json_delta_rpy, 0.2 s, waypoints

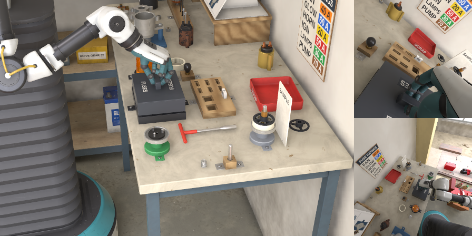R 409 -323 89, 3 -2 -100, 99 -12 3, 9, tips 15 35 124, 25 58 125, 7 59 125, -10 43 56, -22 41 51. Base. Camera 145 -1679 895, 19 80 -56, 97 -24 -1

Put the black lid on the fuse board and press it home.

{"arm": {"position": {"x": -0.2, "y": -0.1, "z": 0.4}, "rotation": {"roll": 0.0, "pitch": -0.1, "yaw": 0.0}, "grip": 0.00, "thumb": {"thumb_x": 9.4, "thumb_y": 49.1, "thumb_z": -33.1}, "index": {"index_x": -6.4, "index_y": -25.9, "index_z": -14.0}, "middle": {"middle_x": -2.5, "middle_y": -27.8, "middle_z": -17.9}, "ring": {"ring_x": -0.2, "ring_y": -0.6, "ring_z": 0.3}, "little": {"little_x": 0.7, "little_y": -0.9, "little_z": 0.7}}}
